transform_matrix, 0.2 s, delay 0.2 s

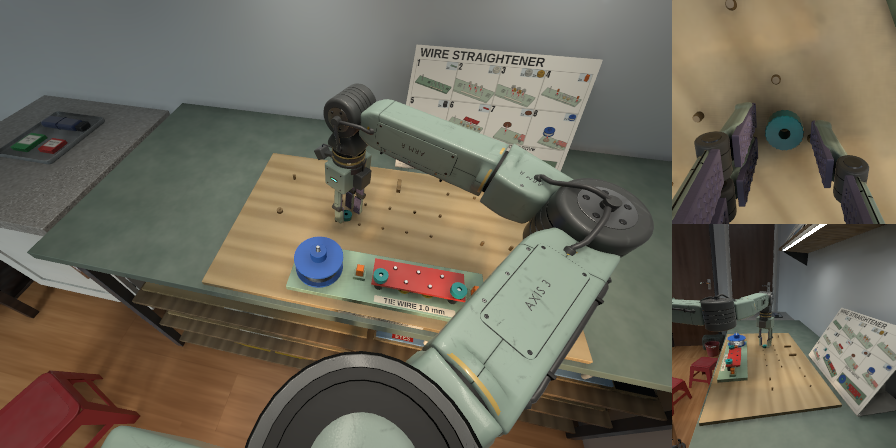R 687 90 803, 0 0 -100, -86 50 0, 38. Base. Camera 231 16 1316, 62 13 -77, 21 -98 0
matrix: -0.503 -0.864 -0.005 0.687 -0.864 0.503 -0.003 0.090 0.005 0.002 -1.000 0.803; gripper: 0.038
base: 0.000 0.000 0.000

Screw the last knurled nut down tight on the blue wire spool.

matrix: -0.503 -0.864 0.004 0.687 -0.864 0.503 -0.001 0.090 -0.001 -0.004 -1.000 0.795; gripper: 0.024
